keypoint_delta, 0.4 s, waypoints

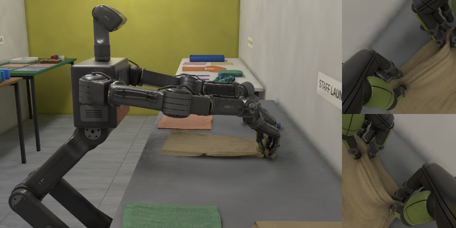R 362 511 1489, 2 99 16, 96 -7 29, 1, tips 15 35 124, 20 51 126, 6 53 127, -12 48 122, -28 48 109. L 380 509 1603, -6 100 -5, -89 -3 46, 1, tips 16 -44 122, 21 -61 127, 4 -59 125, -14 -59 123, -30 -60 112. Base. Camera 539, 0 24 97, 100 1 0

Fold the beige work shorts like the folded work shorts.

R500500500504500501496501499t504534484i499480491m499488493r500499499l500500500 L503499497440497532554503473t499538502i500474499m500473500r501472499l503470498 B500500500
